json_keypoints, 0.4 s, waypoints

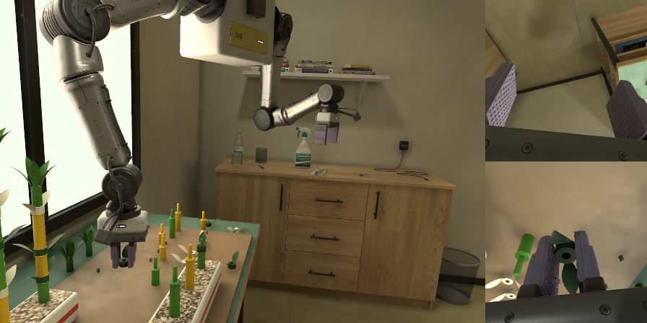R 160 -529 90, 0 -1 -100, -69 -73 1, 20. L 274 264 309, 0 0 -100, 0 -100 0, 94. Base. Camera 758 -923 441, -58 79 -18, 80 60 4
{"right": {"points": [160.6, -528.7, 209.8, 174.0, -515.0, 89.7, 146.5, -544.0, 90.0]}, "left": {"points": [273.5, 263.5, 429.0, 273.6, 206.5, 309.0, 273.6, 320.5, 309.0]}, "base": [0.0, 0.0, 0.000]}

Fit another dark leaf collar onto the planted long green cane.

{"right": {"points": [289.1, -551.4, 288.5, 295.5, -543.8, 168.5, 282.0, -558.6, 168.5]}, "left": {"points": [273.3, 263.5, 428.8, 273.3, 206.5, 308.7, 273.3, 320.5, 308.8]}}
